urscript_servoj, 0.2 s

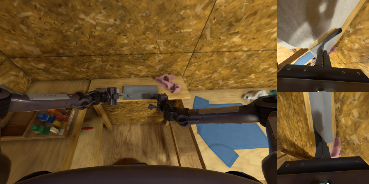R joints 70 44 -124 102 26 -47 3, 574 -131 1022, 85 16 -49, 50 0 87, 2. L joints 80 46 -128 88 14 10 -155, 581 95 1033, 47 -73 -49, 72 0 70, 2. Torso joints 931. Base. Head 0 52. Camera 133 0 1635, 62 0 -79, 0 -100 0
servoj([1.2247, 0.7707, -2.1572, 1.7737, 0.4457, -0.8121, 0.0451]) # right
rq_move(251) # right
servoj([1.3939, 0.7958, -2.2336, 1.5349, 0.2526, 0.1715, -2.7095]) # left
rq_move(251) # left
set_torso([0.931])
set_base([0.000, 0.000, 0.0000])
set_head([0.0002, 0.9002])

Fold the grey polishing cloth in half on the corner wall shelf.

servoj([1.2136, 0.7742, -2.1441, 1.7718, 0.4465, -0.8088, 0.0358]) # right
rq_move(255) # right
servoj([1.3930, 0.7946, -2.2333, 1.5326, 0.2532, 0.1723, -2.7087]) # left
rq_move(254) # left
set_base([0.000, 0.000, -0.0001])
set_head([-0.0011, 0.9000])
